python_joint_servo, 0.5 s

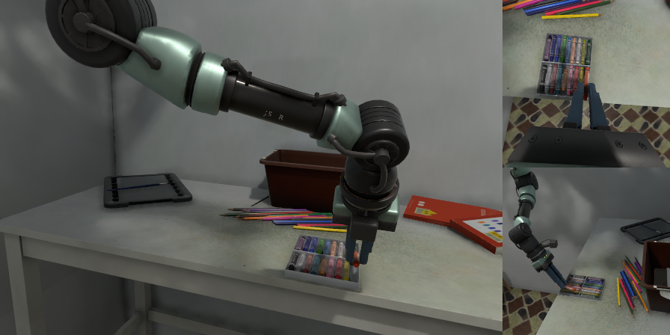R joints -103 18 131 87 20 -68 98, 415 51 911, 38 38 -84, 70 -71 0, 9. Torso joints 890. Camera 27 -298 1154, 47 86 -21, 88 -47 4
arm.servo_j([-1.797, 0.319, 2.295, 1.524, 0.341, -1.181, 1.711])
arm.gripper.move(0.009)
torso.move(0.890)

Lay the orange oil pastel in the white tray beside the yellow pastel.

arm.servo_j([-1.775, 0.291, 2.249, 1.448, 0.358, -1.121, 1.717])
arm.gripper.move(0.007)
